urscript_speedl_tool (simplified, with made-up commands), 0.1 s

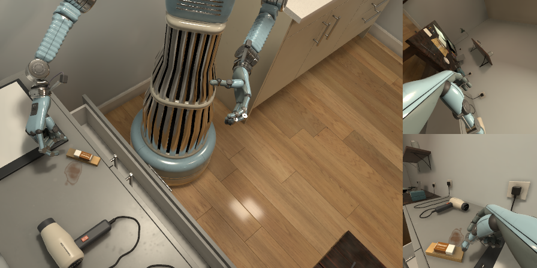R -284 1145 633, 61 77 -17, -27 0 -96, 15, tips 17 61 127, 17 116 127, 7 70 81, -9 63 72, -21 60 63. L 220 972 746, -91 -12 -40, -39 -10 92, 108, tips 16 -23 126, 25 -155 127, 7 -155 127, -11 -156 122, -28 -156 103. Camera 1709, 13 84 53, 99 -16 0

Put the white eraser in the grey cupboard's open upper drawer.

right: speedl(in_tool([0.051, -0.027, 0.106, 0.00, 0.00, 0.00]), a=5)
right: rq_move(223)
right: set_thumb([0.000, 0.000, 0.000])
right: set_index([0.000, 0.000, 0.000])
right: set_middle([0.000, 0.000, 0.000])
right: set_ring([0.000, 0.000, 0.000])
right: set_little([0.000, 0.000, 0.000])
left: speedl(in_tool([0.000, 0.000, 0.000, 0.00, 0.00, 0.00]), a=5)
left: rq_move(0)
left: set_thumb([0.000, 0.000, 0.000])
left: set_index([0.000, 0.000, 0.000])
left: set_middle([0.000, 0.000, 0.000])
left: set_ring([0.000, 0.000, 0.000])
left: set_little([0.000, 0.000, 0.000])
